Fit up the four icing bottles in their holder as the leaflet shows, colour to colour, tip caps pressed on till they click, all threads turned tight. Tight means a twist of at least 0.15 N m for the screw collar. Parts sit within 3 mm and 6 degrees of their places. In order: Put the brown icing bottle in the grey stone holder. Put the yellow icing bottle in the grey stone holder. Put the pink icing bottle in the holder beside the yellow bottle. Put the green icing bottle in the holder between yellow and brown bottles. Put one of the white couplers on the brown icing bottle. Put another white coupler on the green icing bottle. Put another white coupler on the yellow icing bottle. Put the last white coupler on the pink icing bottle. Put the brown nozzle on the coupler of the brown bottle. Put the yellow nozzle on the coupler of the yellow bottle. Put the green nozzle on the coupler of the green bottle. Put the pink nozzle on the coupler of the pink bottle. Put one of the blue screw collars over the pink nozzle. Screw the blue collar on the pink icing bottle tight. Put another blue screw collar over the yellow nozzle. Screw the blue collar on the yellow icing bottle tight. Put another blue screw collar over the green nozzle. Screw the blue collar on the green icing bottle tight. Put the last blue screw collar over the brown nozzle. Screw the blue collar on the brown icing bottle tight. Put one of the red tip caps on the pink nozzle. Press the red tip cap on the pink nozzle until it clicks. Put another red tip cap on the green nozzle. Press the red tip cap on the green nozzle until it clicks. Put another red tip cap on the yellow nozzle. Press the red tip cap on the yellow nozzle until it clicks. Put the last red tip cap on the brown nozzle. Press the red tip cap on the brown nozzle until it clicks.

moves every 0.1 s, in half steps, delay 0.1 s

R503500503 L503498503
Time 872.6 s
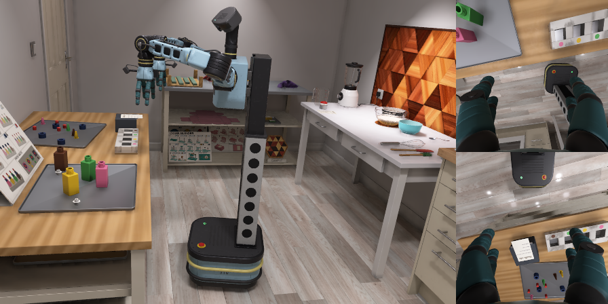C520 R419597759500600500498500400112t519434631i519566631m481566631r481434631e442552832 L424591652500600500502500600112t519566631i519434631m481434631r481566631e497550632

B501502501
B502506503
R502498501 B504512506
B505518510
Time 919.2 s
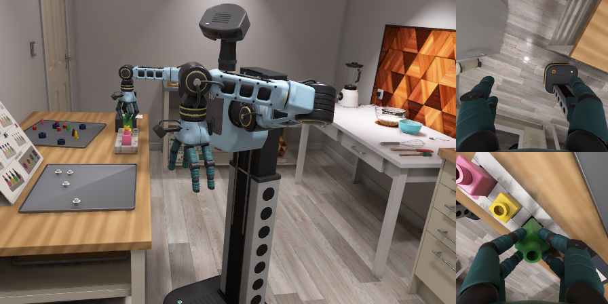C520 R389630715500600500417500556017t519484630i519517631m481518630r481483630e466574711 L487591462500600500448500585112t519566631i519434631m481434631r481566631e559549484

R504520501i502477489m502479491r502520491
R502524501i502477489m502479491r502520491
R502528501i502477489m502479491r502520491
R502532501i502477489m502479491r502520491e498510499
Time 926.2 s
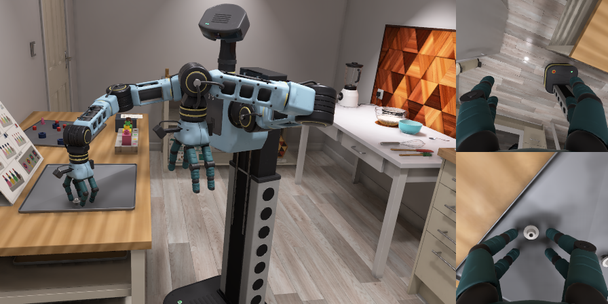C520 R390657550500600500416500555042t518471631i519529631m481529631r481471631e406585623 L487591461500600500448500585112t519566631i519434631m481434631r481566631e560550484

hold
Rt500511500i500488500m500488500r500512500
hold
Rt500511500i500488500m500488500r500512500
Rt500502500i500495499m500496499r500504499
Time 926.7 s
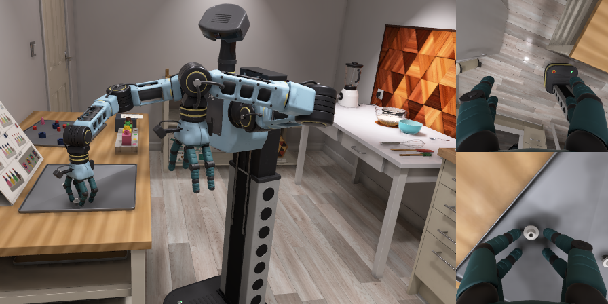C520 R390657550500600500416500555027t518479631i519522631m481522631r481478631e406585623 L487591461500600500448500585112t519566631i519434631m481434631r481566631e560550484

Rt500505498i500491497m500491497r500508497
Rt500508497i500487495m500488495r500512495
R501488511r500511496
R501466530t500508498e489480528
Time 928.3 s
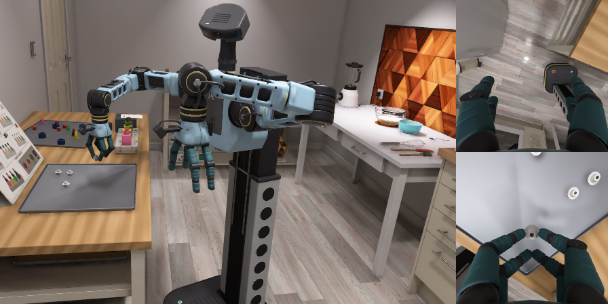C520 R389639611499600499416500555017t518483630i519517631m481507627r481493627e415575683 L487591462500600500448500585112t519566631i519434631m481434631r481566631e560550484

R499464672
R499466672e619494587
R499466672e620502570 Le498500499
R501468673e614504556
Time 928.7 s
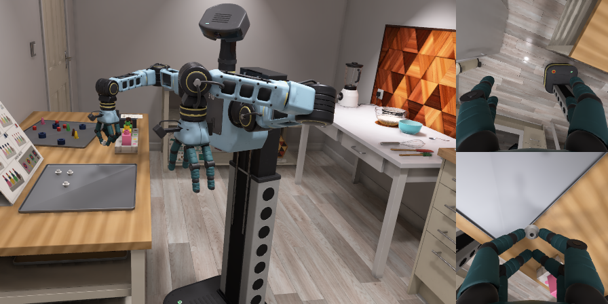C520 R389633639499600499416500555017t518483630i519517631m481507627r481493627e434573701 L487591462500600500448500585112t519566631i519434631m481434631r481566631e559550484

R499470672e607508541
R501478673
R501484675
R501490675
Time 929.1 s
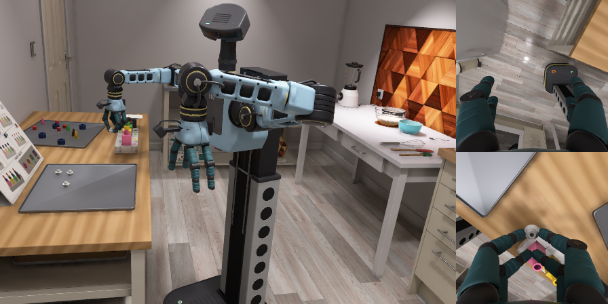C520 R388628667500600499416500555017t518483630i519517631m481507627r481493627e452574709 L487591462500600500448500585112t519566631i519434631m481434631r481566631e559550484

R500492676e554500509
R500494676e541504505
R501496675e528506503
R500496668
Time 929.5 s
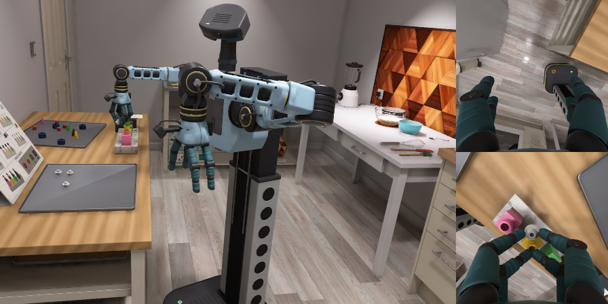C520 R388627695500600499416501555017t518483630i519517631m481507627r481493627e463574711 L487591462500600500448500585112t519566631i519434631m481434631r481566631e559550484

R502496658
R500496643
R501498622
R501502601
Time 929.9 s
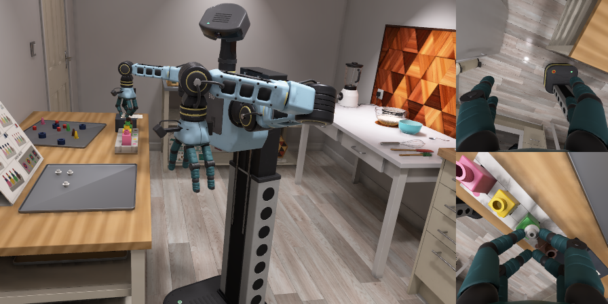C520 R388626721500600499416501555017t518483630i519517631m481507627r481493627e464574711 L487591462500600500448500585112t519566631i519434631m481434631r481566631e559550483

R502508578
R501514555
R502514534
hold
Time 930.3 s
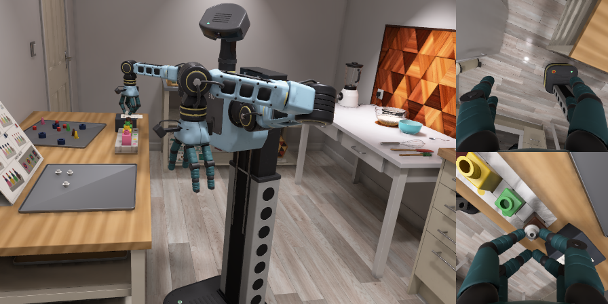C520 R388627735500600499417501555017t518483630i519517631m481507627r481493627e460573711 L487591462500600500448500585112t519566631i519434631m481434631r481566631e559550483

hold
hold
hold
hold
hold
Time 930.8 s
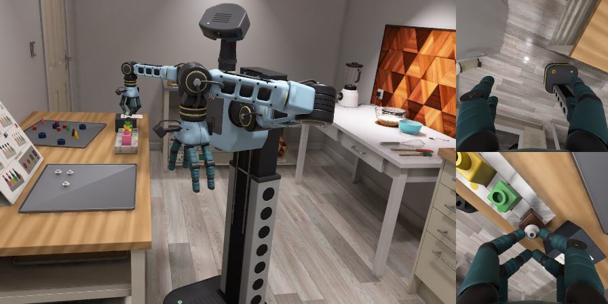C520 R388629737500600500416500555017t518483630i519517631m481507627r481493627e460574711 L487591462500600500448500585112t519566631i519434631m481434631r481566631e559550484

R503500497
hold
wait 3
R500498500
hold
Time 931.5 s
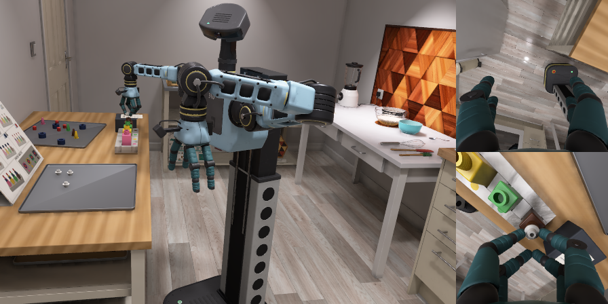C520 R388629737500600500416500555017t518483630i519517631m481507627r481493627e460574711 L487591462500600500448500585112t519566631i519434631m481434631r481566631e559549484

hold
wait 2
R504500501
R505504504
R506506506
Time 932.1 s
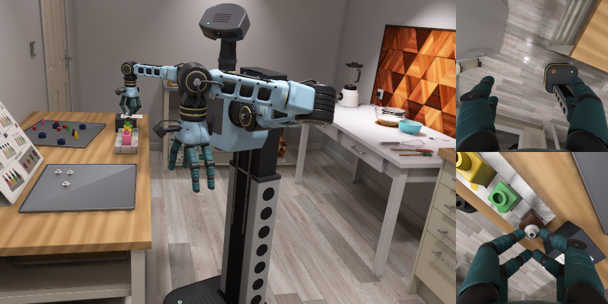C520 R388629737500600500416500555017t518483630i519517631m481507627r481493627e460574711 L487591462500600500448500585112t519566631i519434631m481434631r481566631e559550484

R506506506
hold
R504504501
R502508501
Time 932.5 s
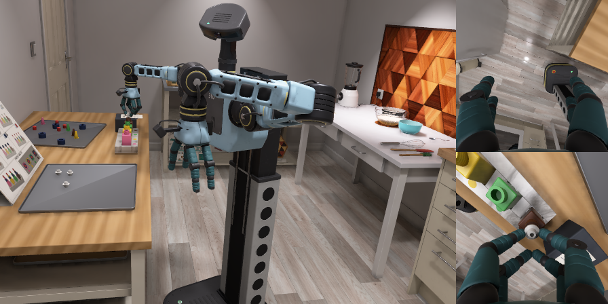C520 R389630738500600500417500555017t518483630i519517631m481507627r481493627e460574711 L487591462500600500448500585112t519566631i519434631m481434631r481566631e559550484

R502508501
R502508501
R502506501
R503504499
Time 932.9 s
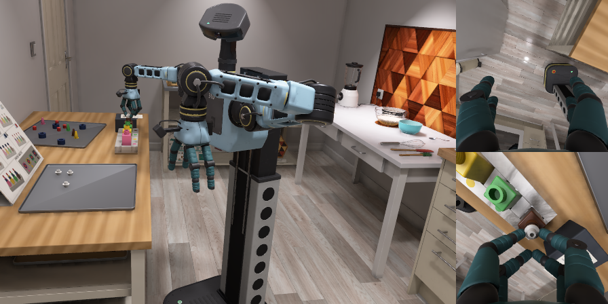C520 R389631738500600500416500555017t518483630i519517631m481507627r481493627e460574711 L487591462500600500448500585112t519566631i519434631m481434631r481566631e559550484

R503504499
R503504499
R502506501
R502506501
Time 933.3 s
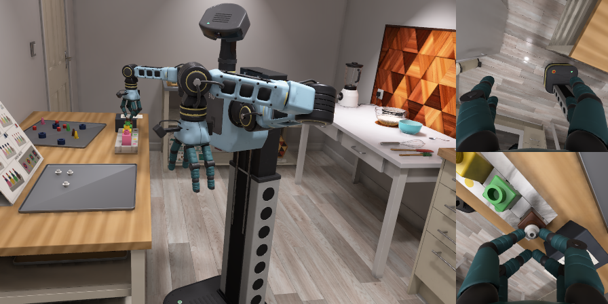C520 R389632738500600500417500555017t518483630i519517631m481507627r481493627e460574711 L487591462500600500448500585112t519566631i519434631m481434631r481566631e559550484

R502506501
R503504499
hold
hold
hold
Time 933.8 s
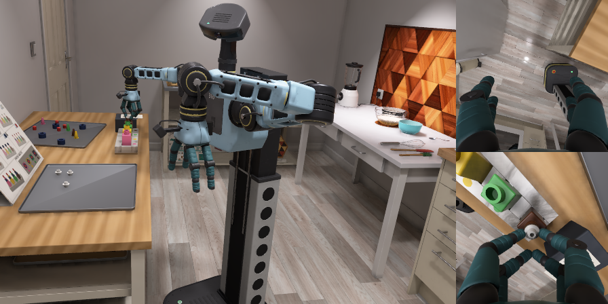C520 R389633738500600500417500555017t518483630i519517631m481507627r481493627e460574711 L487591462500600500448500585112t519566631i519434631m481434631r481566631e559549484

Rt500507498i500490497
Rt500503499i500496499m500499500r500501500
R500498500t500499500i500501500m500501500r500499500
Rt500497500i500503500m500503500r500497500
R500490500t500495500i500504500m500505500r500495500
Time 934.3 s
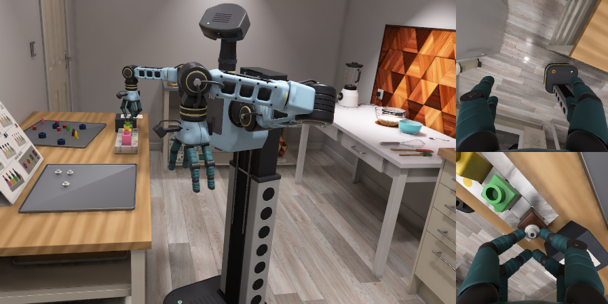C520 R389633738500600500417500555019t518483630i519518631m481507628r481493628e460574711 L487591462500600500448500585112t519566631i519434631m481434631r481566631e559550484

R501480496t500487500i500512500m500516502r500484502
R499462477500502500500t500489500i500509500m500517503r500483503
R494450448500504500500t500493501m500515503r500485503e510496501
R486456407500508500500m500509502r500490502e508502501
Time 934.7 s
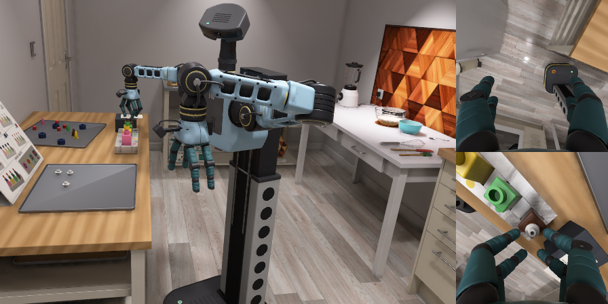C520 R388631737500600500417500555038t518472631i519527631m481519629r481481629e460574711 L487591462500600500448500585112t519566631i519434631m481434631r481566631e559549484

R478472371500512500500m500505501
R474490347498516499500m500503500
R474500334498518499500m500502500
R472506331498518499500r500499500
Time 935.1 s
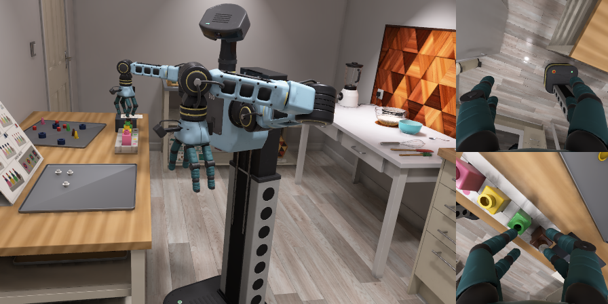C520 R385625719500600501420499560042t518470632i519529631m481528631r481472631e461574711 L487591462500600500448500585112t519566631i519434631m481434631r481566631e559550484

R473510330498520499500
R472512331498520499500
R474516332497522501500
R474522332497522501500
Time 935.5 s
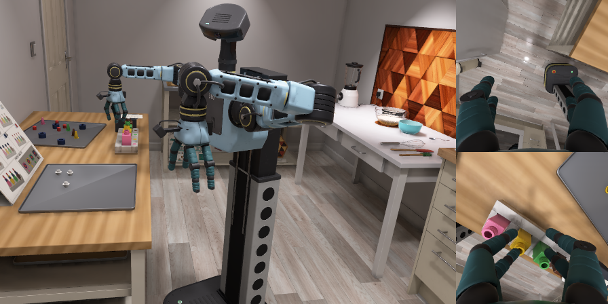C520 R380626692500600501427499568042t518471632i519529631m481529631r481471631e454573710 L487591462500600500448500585112t519566631i519434631m481434631r481566631e559550484

R474528334496522501500
R474534334496522501500
R474538334497522501500
R475542336497522501500
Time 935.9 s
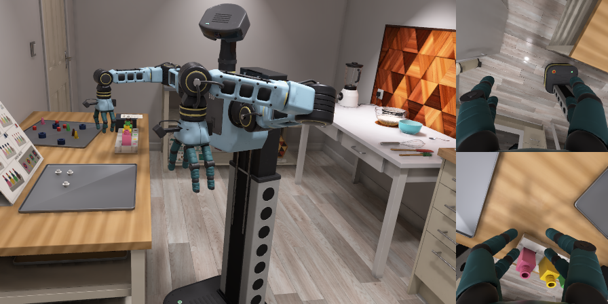C520 R375630665500600501436500577042t518471632i519529631m481529631r481471631e440573705 L487591462500600500448500585112t519566631i519434631m481434631r481566631e559550484

R475542336497522501500
R474542338497520501500e397508410
R476540341497518501500e402506399
R476538354497516501500
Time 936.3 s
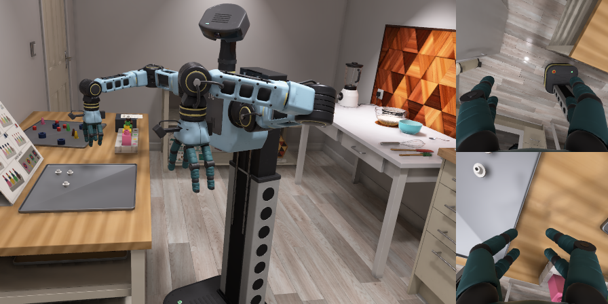C520 R371637638500600501446500584042t518471632i519529631m481529631r481471631e423574693 L487591462500600500448500585112t519566631i519434631m481434631r481566631e559550484

R480534367499514502500
R483530389499510502500
R486528407499508502500
R490530432
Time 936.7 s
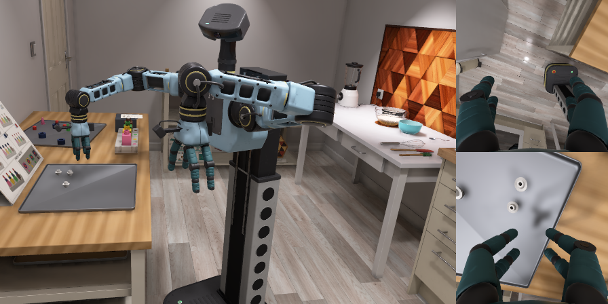C520 R367643615501600501453499588042t518471632i519529631m481529631r481471631e410575677 L487591461500600500448500585112t519566631i519434631m481434631r481566631e560550484

R492528453497504501500
R495522475
R497512489
R501506498
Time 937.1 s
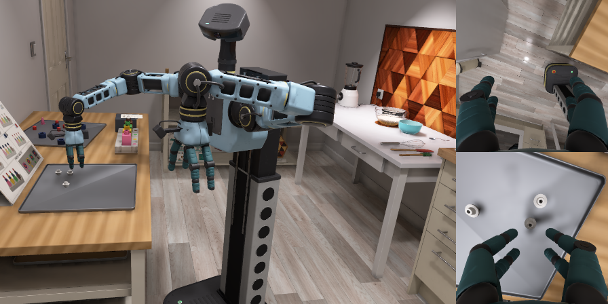C520 R365648606501600500455500589042t518471632i519529631m481529631r481471631e407578668 L487591461500600500448500585112t519566631i519434631m481434631r481566631e560550484

hold
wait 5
R501498503
hold
hold
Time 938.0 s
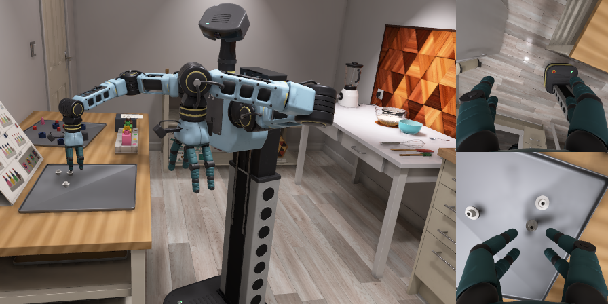C520 R365649606500600500455500589042t518471632i519529631m481529631r481471631e406578668 L487591462500600500448500585112t519566631i519434631m481434631r481566631e560550484

R502518501
R502534501
R502544501
R501540503
R501526503
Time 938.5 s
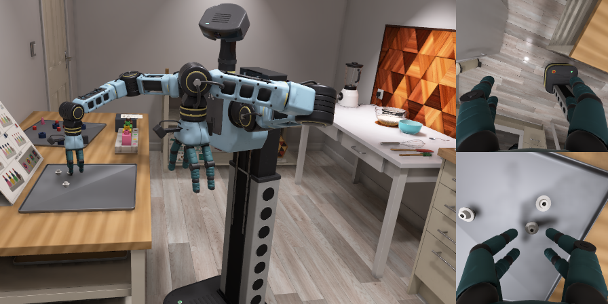C520 R365653605500600500455500589042t518471632i519529631m481529631r481471631e406579667 L487591462500600500448500585112t519566631i519434631m481434631r481566631e560550484

hold
hold
hold
hold
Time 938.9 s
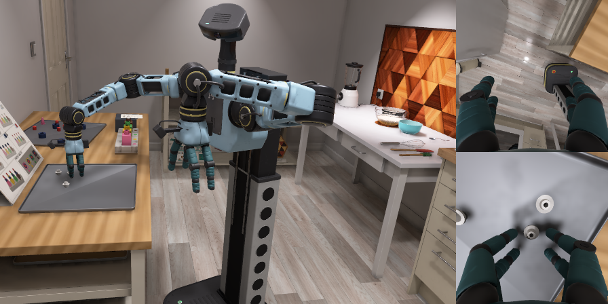C520 R365657606500600500455500589042t518471632i519529631m481529631r481471631e406581667 L487591462500600500448500585112t519566631i519434631m481434631r481566631e560550484

Rt500513499i500488500m500488500r500512500
hold
Rt500512500i500488500m500488500r500512500
Rt500503499i500495499m500496499r500505499
Rt500505498i500491497m500492497r500508497
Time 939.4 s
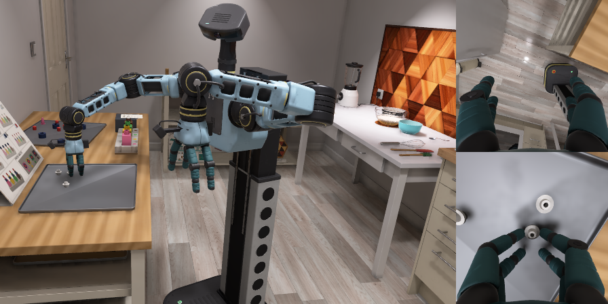C520 R365657606500600500455500589020t518482631i519519631m481517631r481482631e406581667 L487591462500600500448500585112t519566631i519434631m481434631r481566631e560550484

Rt500508496i500487494m500489495r500512495
R503486509i500488495m500490496r500510496
R507464525t500508498i500488496m500493498
R514444555r500503499
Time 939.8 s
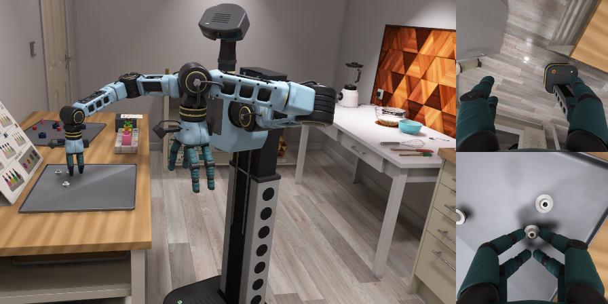C520 R365656606500600500455500589017t518484630i519517630m481508627r481492627e406580667 L487591461500600500448500585112t519566631i519434631m481434631r481566631e560550484

R524438594
R533438626
R539440647
R540442658
